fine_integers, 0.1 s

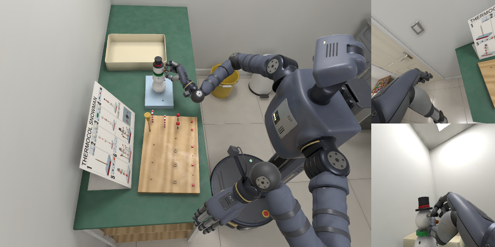R 560 -434 204, 87 -46 -19, -15 -60 78, 1, tips 17 34 106, 19 56 108, 7 44 66, -10 42 59, -21 41 53. L 462 316 350, 0 0 -100, -92 -38 0, 96, tips 15 12 123, 21 -106 124, 4 -106 125, -13 -107 122, -28 -104 102. Base. Camera 619 469 1090, -12 -53 -84, -99 11 7
55994,-43443,20395,18888,4169,12178,104,1701,3415,10589,1864,5627,10821,668,4410,6606,-1022,4193,5888,-2146,4089,5349,46164,31568,34952,26070,-17464,18,9600,1509,1199,12309,2108,-10566,12423,399,-10620,12530,-1252,-10689,12155,-2813,-10439,10221,0,0,0

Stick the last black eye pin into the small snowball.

56141,-43421,20306,18900,4176,12167,0,1743,3598,10488,1970,5161,10621,666,4482,6508,-1057,4268,5774,-2146,4089,5249,46208,31553,34933,26069,-17464,15,9600,1509,1197,12310,2108,-10566,12423,399,-10620,12530,-1252,-10689,12155,-2813,-10439,10221,1,0,0
